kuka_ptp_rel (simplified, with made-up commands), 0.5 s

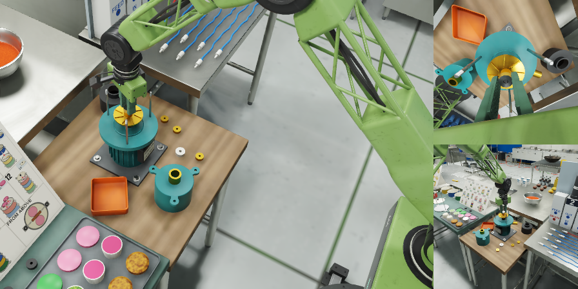R joints 0 46 94 0 40 114, 920 2 206, 0 0 -100, 92 -40 0, 23. Torso joints 681. Base. Camera 418 722 1190, 19 -59 -78, -88 -45 12

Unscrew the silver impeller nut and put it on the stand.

PTP_REL {A1 -0.10, A2 -0.04, A3 0.07, A4 -0.50, A5 -0.08, A6 -42.61}
GRIP(0.0)
